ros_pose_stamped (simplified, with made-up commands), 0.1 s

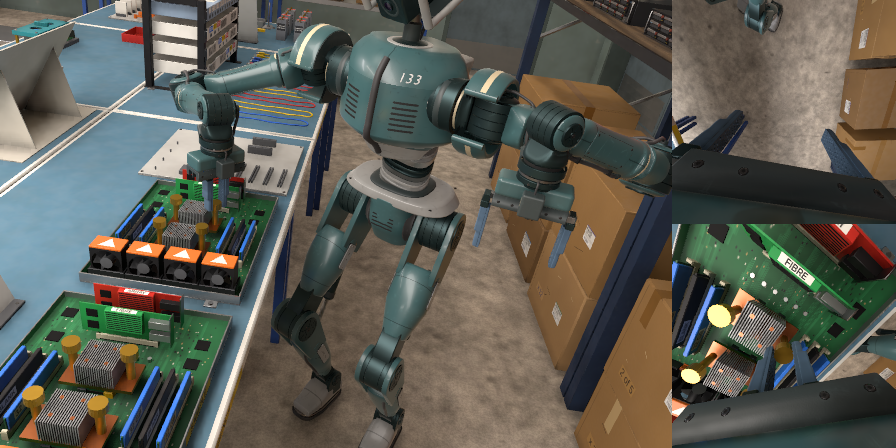R 405 -203 74, 0 0 -100, -98 22 0, 24. L 351 408 219, 0 0 -100, -26 97 0, 110. Base. Camera 1183 567 679, -74 -44 -50, -57 81 12
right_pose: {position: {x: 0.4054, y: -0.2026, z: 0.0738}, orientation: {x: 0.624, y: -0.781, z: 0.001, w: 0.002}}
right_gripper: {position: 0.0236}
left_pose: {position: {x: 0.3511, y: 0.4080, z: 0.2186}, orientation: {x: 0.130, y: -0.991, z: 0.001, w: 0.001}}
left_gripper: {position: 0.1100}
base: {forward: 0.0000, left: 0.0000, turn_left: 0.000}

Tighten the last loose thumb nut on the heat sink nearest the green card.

right_pose: {position: {x: 0.4055, y: -0.2026, z: 0.0738}, orientation: {x: 0.618, y: -0.786, z: 0.001, w: 0.002}}
right_gripper: {position: 0.0000}
left_pose: {position: {x: 0.3508, y: 0.4079, z: 0.2185}, orientation: {x: 0.130, y: -0.991, z: 0.001, w: 0.001}}
